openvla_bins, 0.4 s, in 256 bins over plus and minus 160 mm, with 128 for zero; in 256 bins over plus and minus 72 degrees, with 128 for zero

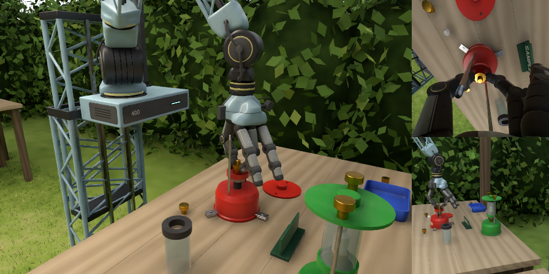R 85 64 738, -1 95 31, 50 27 -82, 20, tips 0 -23 175, 30 111 168, 0 20 178, -30 112 167. Camera 426, 0 -95 -31

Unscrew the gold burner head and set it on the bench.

129 128 128 129 54 103 8 128 128 128 128 124 130 128 128 129 128 120 132
